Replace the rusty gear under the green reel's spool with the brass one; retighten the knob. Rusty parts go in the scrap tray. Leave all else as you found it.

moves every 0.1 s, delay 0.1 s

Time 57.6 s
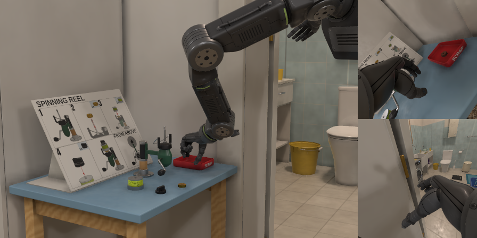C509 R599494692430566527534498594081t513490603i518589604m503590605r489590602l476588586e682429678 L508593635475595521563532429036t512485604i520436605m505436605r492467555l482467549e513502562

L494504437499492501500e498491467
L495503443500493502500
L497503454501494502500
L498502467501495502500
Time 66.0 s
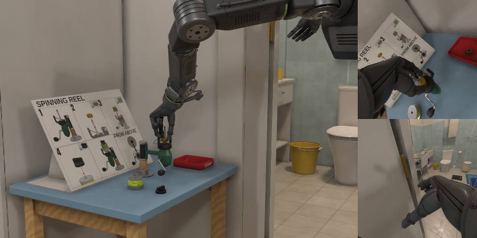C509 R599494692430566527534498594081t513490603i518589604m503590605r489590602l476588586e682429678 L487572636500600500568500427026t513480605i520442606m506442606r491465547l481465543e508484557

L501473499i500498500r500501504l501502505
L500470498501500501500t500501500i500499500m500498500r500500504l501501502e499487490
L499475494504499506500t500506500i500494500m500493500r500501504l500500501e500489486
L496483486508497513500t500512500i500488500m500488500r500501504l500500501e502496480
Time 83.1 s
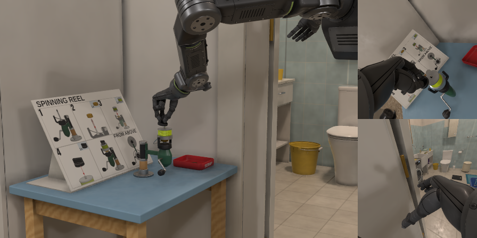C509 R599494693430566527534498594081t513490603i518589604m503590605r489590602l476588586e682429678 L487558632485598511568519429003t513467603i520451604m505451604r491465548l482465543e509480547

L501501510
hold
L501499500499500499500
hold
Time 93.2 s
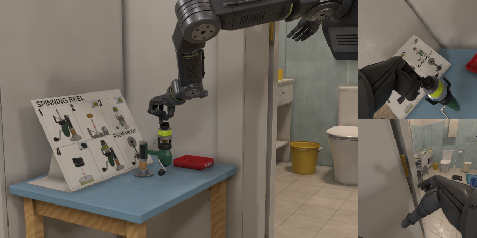C509 R599494692430566527534498594081t513490603i518589604m503590605r489590602l476588586e682429678 L484562635477594525564534431000t518463568i515463604m505463562r492466555l481467550e510485546

L509498507i499496501
L511499506i498496501
L513499504i498496501
L514499502i498496501
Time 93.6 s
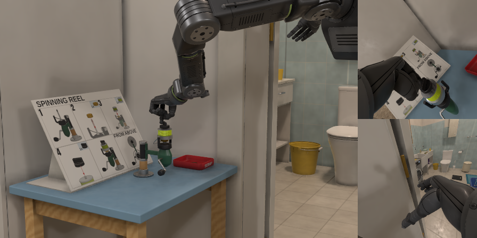C509 R599494692430566527534498594081t513490603i518589604m503590605r489590602l476588586e682429678 L485562637476594525564534431000t518463568i514460605m505463562r492466555l481467550e510486547

L513499500i499497501
hold
hold
Li500504499
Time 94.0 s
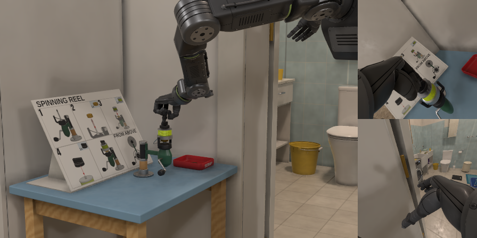C509 R599494692430566527534498594081t513490603i518589604m503590605r489590602l476588586e682429678 L488562637476594525564534431000t518463568i513453606m505463562r492466555l481467550e510486547

L503499500i500506498
Li501507498
Li501507498
Li501508498
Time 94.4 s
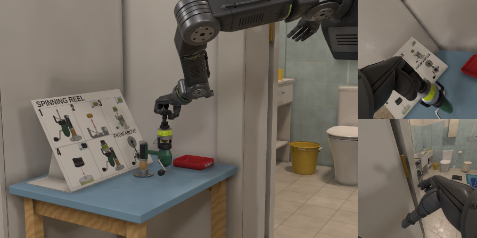C509 R599494692430566527534498594081t513490603i518589604m503590605r489590602l476588586e682429678 L488562637477594525564534431000t518463568i514455606m505463562r492466555l481467550e510486547

hold
L504499499
L507499497i501506498
L509499495
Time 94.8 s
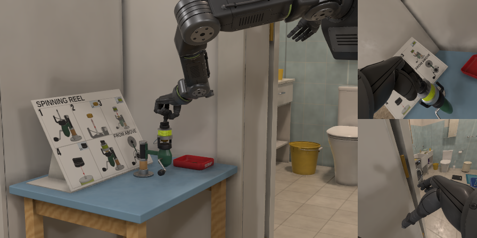C509 R599494693430566527534498594081t513490603i518589604m503590605r489590602l476588586e682429678 L488562638477594525564534431000t518463568i514458605m505463562r492466555l481467550e510486547

L510499492
L509499491
L507500490
L504500490i500505498
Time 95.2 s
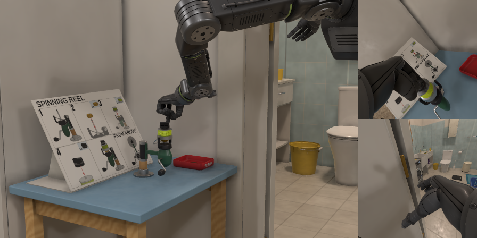C509 R599494693430566527534498594081t513490603i518589604m503590605r489590602l476588586e682429678 L490561636477594525564534431000t518463568i515460604m505463562r492466555l481467550e510486546

L501500490
L498499491i500503499
L495499492i499500500
L493499494
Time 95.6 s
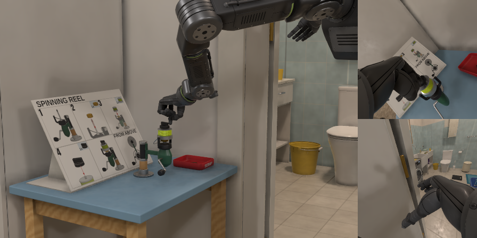C509 R599494692430566527534498594081t513490603i518589604m503590605r489590602l476588586e682429678 L491562633477594525564534431000t518463568i515464603m505463562r492466555l481467550e510485544

L491500495i500501500
L490500497
L490500500i500499500
L490499502i499498501
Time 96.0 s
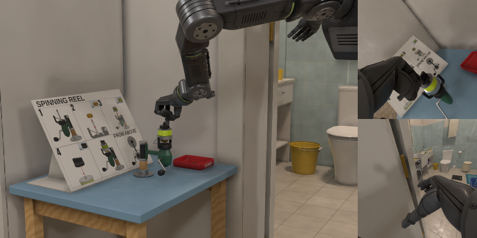C509 R599494692430566527534498594081t513490603i518589604m503590605r489590602l476588586e682429678 L488562632477594525564534431000t518463568i516466602m505463562r492466555l481467550e510485543

L491499505i499495502
L493499506i498493503e498499508
L494499508i499495502
L497499509i499495502
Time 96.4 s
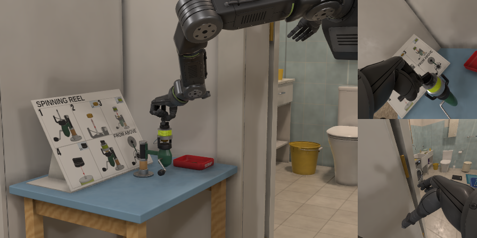C509 R599494692430566527534498594081t513490603i518589604m503590605r489590602l476588586e682429678 L484562633477594525564534431000t518464568i515465603m505463562r492466555l481467550e510485545

L499499510i498494502
L502499509i498493502
L504499508i498493502
L507499508
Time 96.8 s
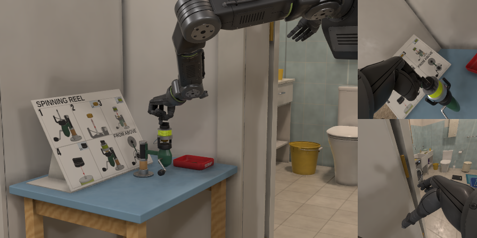C509 R599494692430566527534498594081t513490603i518589604m503590605r489590602l476588586e682429678 L484562635477594525564534431000t518463568i515462604m505463562r492466555l481467550e510485547

L510499507i498494502
L512499506i498493502
L513499503
L513499501
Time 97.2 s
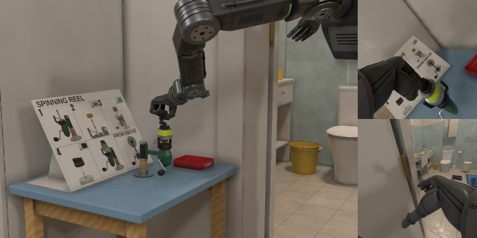C509 R599494692430566527534498594081t513490603i518589604m503590605r489590602l476588586e682429678 L486562637476594525564534431000t518463568i514455606m505463562r492466555l481467550e510486548

L513499498i499501500
L513499496i500503499
L512499494i500505499
L510499493i501507498
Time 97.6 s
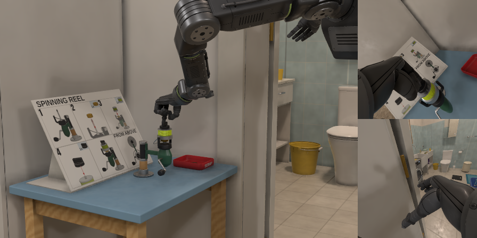C509 R599494692430566527534498594081t513490603i518589604m503590605r489590602l476588586e682429678 L489562637476594525564534431000t518463568i513451607m505463562r492466555l481467550e510486547

L508499492i501509498
L506499490i501510497
L503499489i501510497
L500499489i501511497
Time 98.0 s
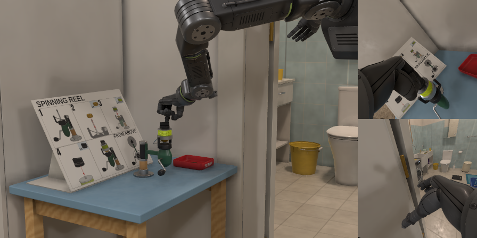C509 R599494693430566527534498594081t513490603i518589604m503590605r489590602l476588586e682428678 L491562635477594525564534431000t518463568i513453606m505463562r492466555l481467550e510485545

L497499490i502511496
L494500492i501507498
L492500495i500504499
L490500497
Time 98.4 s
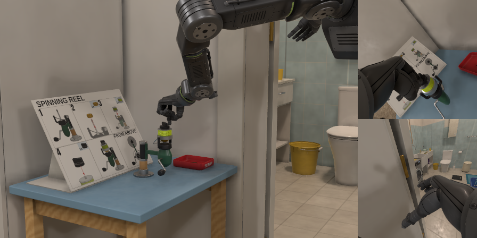C509 R599494692429566527534498594081t513490603i518589604m503590605r489590602l476588586e682429678 L490562632477594525564534431000t518463568i515464603m505463562r492466555l481467550e510485543

L490499500i500499500
L489499501i499496501
L490499504i499495502
L492498506i498494502
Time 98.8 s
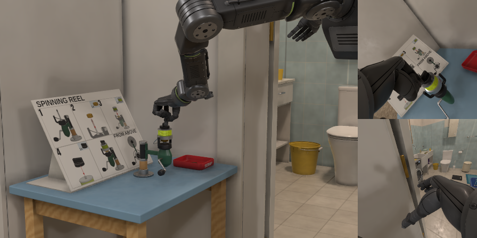C509 R599494692430566527534498594081t513490603i518589604m503590605r489590602l476588586e682429678 L486562632477594525564534431000t518464568i515466602m505463562r492466555l481467550e510485544

L494499508
L496499509i498494502
L498498509i498494502
L500498509i498493502
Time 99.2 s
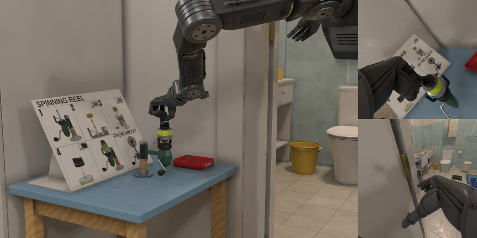C509 R599494692430566527534498594081t513490603i518589604m503590605r489590602l476588586e682429678 L484562634477594525564534431000t518464568i515463603m505463562r492466555l481467550e510485545

L503499509i499496501
L505499508i499496501
hold
Li498493502
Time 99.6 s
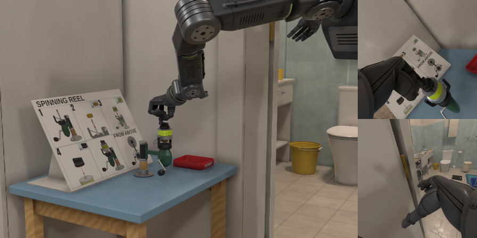C509 R599494692430566527534498594081t513490603i518589604m503590605r489590602l476588586e682429678 L484562636477594525564534431000t518463568i515462604m505463562r492466555l481467550e510486547

Li499495502
Li499494502
Li499496501
Li499498500
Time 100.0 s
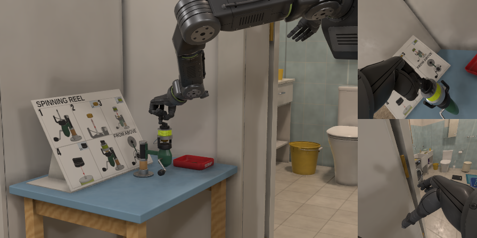C509 R599494692430566527534498594081t513490603i518589604m503590605r489590602l476588586e682429678 L484562637477594525564534431000t518463568i514457606m505463562r492466555l481467550e510486547

L504499501i499498500
L507499502i500501500
L510499503
L512499502
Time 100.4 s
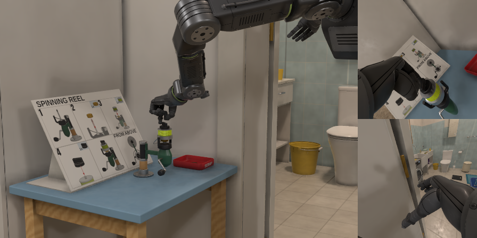C509 R599494692430566527534498594081t513490603i518589604m503590605r489590602l476588586e682429678 L485562637477594525564534431000t518463568i514455606m505463562r492466555l481467550e510486548

L512499500i500503499
L512499497i500505499
L511499495
L511499493i501507498
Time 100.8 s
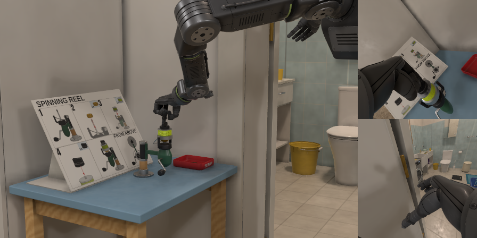C509 R599494693430566527534498594081t513490603i518589604m503590605r489590602l476588586e682429678 L488562637476594525564534431000t518463568i513454606m505463562r492466555l481467550e510486547

L509500492i501505499
L507500491i501506498
L504499490i501507498
L501499490i501509497
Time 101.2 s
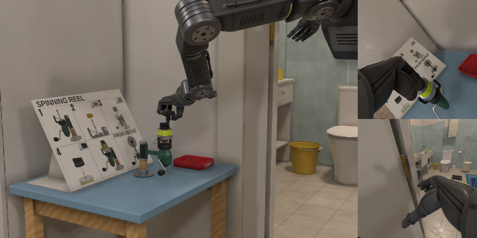C509 R599494693430566527534498594081t513490603i518589604m503590605r489590602l476588586e682428678 L491562635477594525564534431000t518463568i514456606m505463562r492466555l481467550e510486546

L499499490
L496500491i501506498
L494500492i501504498
L491499494i500502499
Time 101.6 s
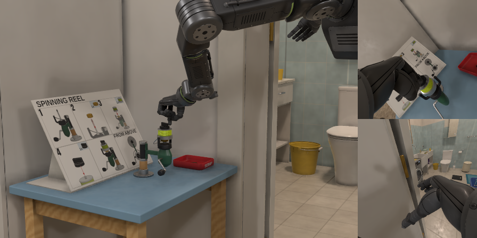C509 R599494692430566527534498594081t513490603i518589604m503590605r489590602l476588586e682428678 L490562633477594525564534431000t518463568i515463603m505463562r492466555l481467550e510485544

L490499497i500501500
L491499499i499498501
L491499501i499497501
L492499503i499495502e498497505
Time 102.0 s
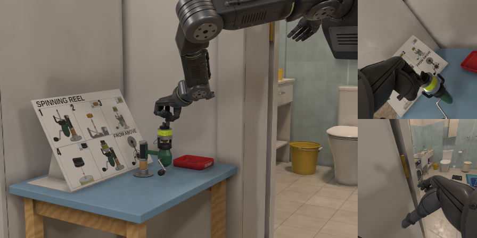C509 R599494692430566527534498594081t513490603i518589604m503590605r489590602l476588586e682429678 L488562631477594525564534431000t518464568i516468601m505463562r492466555l481467550e511485543

L492498505i499494502
L494499506i499493503
L496499505i499494502
L497499505i498493503
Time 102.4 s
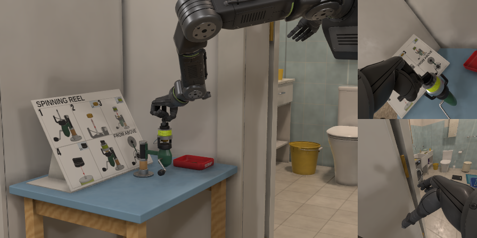C509 R599494692430566527534498594081t513490603i518589604m503590605r489590602l476588586e682429678 L485562632477594525564534431000t518464568i516466602m505463562r492466555l481467550e510484545

L498499505i498492503
L498499505i498491503
Li498489504
Li498489504
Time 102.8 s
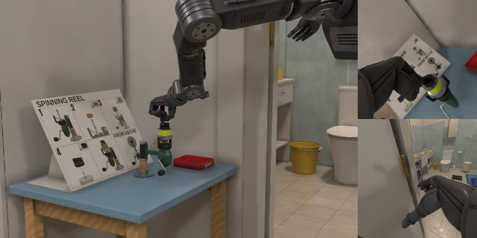C509 R599494692430566527534498594081t513490603i518589604m503590605r489590602l476588586e682429678 L484562633477594525564534431000t518464568i516467602m505463562r492466555l481467550e510485545

Li497488504
Li497486504
hold
Li497485505
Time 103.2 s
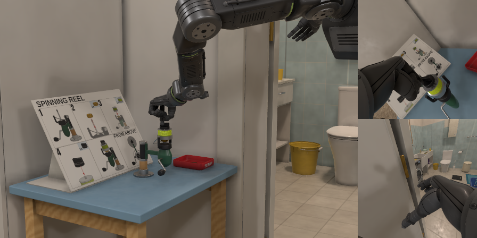C509 R599494692430566527534498594081t513490603i518589604m503590605r489590602l476588586e682429678 L484562633477594525564534431000t518464568i515466602m505463562r492466555l481467550e510485545

Li497485504
L500499503i497484504
L502499500i497483505
L504499496
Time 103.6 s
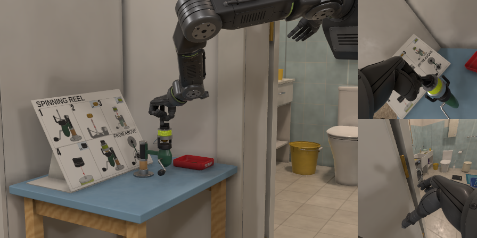C509 R599494692430566527534498594081t513490603i518589604m503590605r489590602l476588586e682429678 L484562633477594525564534431000t518464568i515464603m505463562r492466555l481467550e510485545

L505497495i497482504
L506495495i497482504
L506491497
L505488499i498488502
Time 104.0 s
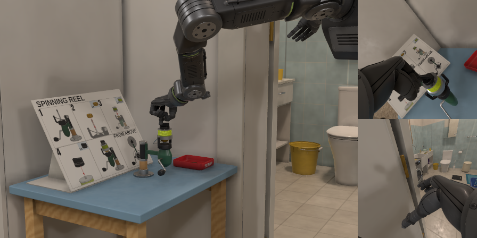C509 R599494692430566527534498594081t513490603i518589604m503590605r489590602l476588586e682429678 L485562632477594525564534431000t518463568i513454606m505463562r492466555l481467550e510484543

L505483499i498491501
L506478498500500501500i501505499
L516473492499500501500i502511498
L528470486499500502500i502510498
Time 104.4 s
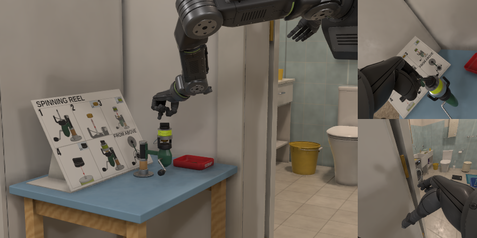C509 R599494693430566527534498594081t513490603i518589604m503590605r489590602l476588586e682429678 L487556631476594525564535431000t518463568i513449607m505463562r492466555l481467550e511481540

L540470480498499502500i501507498
L545473478498499502500
L542479480497499502500
L533485484
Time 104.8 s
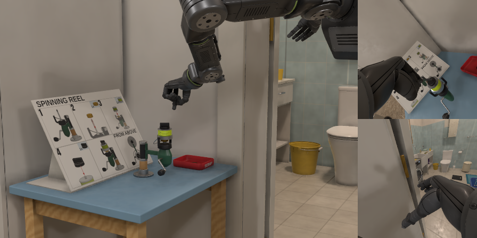C509 R599494692430566527534498594081t513490603i518589604m503590605r489590602l476588586e682429678 L499547625474594523564535431000t518463568i515461604m505463562r492466555l481467550e513478532

L521491490498500501500
hold
L505498498
hold
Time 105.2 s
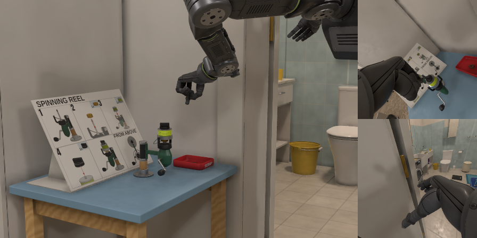C509 R599494692430566527534498594081t513490603i518589604m503590605r489590602l476588586e682429678 L505544622473594521563534431000t518463568i515461604m505463562r492466555l481467550e514477531

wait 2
Lt500499504i499494502m500500502
Lt499504521i498479504m499498515r500501508l500501502
Lt497523535i499467504m498484533r499494530l500501518
Lt495543531i503458499m498456539r498472544l498485536
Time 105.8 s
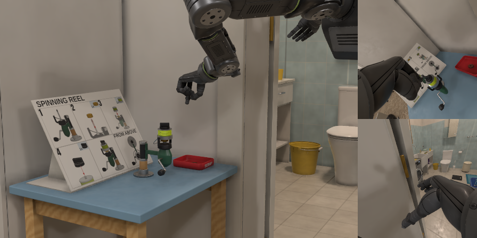C509 R599494692430566527534498594081t513490603i518589604m503590605r489590602l476588586e682429678 L505544622473594521563534430000t517464581i513450607m504463572r492467561l481468552e514477531

Lt496541516i502468497m499454527r498450536l495455535
Lt498528501i502480496m500464509r499454517l494450518
Li502492498m500483500l498464501
Lr500487499l500481494
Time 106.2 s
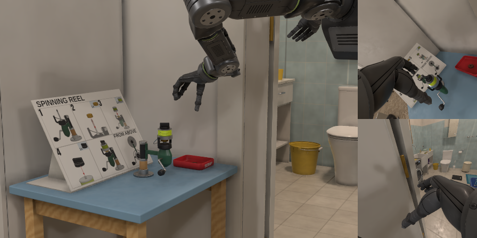C509 R599494692430566527534498594081t513490603i518589604m503590605r489590602l476588586e682429678 L505544622473594521563534430081t513508604i516412605m503415606r490420603l476425591e514477531

Lr500493499
hold
hold
hold
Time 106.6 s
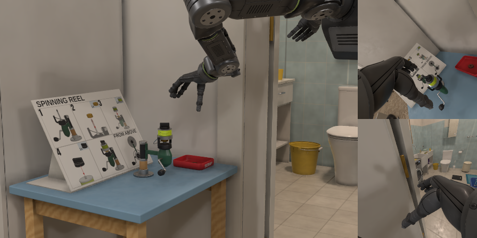C509 R599494692430566527534498594081t513490603i518589604m503590605r489590602l476588586e682429678 L505544622473594521563534430081t513510603i517412605m503411605r489411602l477412586e514477531

hold
hold
hold
hold
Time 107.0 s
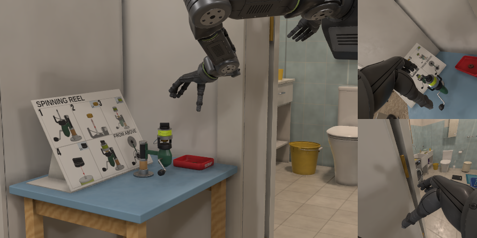C509 R599494692430566527534498594081t513490603i518589604m503590605r489590602l476588586e682429678 L505544622473594521563534430081t513510603i517412605m503411605r489410602l477412586e514477531

hold
hold
hold
hold
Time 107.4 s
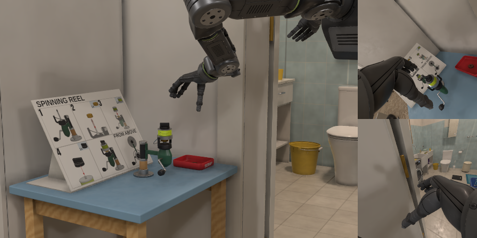C509 R599494692430566527534498594081t513490603i518589604m503590605r489590602l476588586e682429678 L505544622473594521563534430081t513510603i517412605m503411605r489410602l477412586e514477531

done
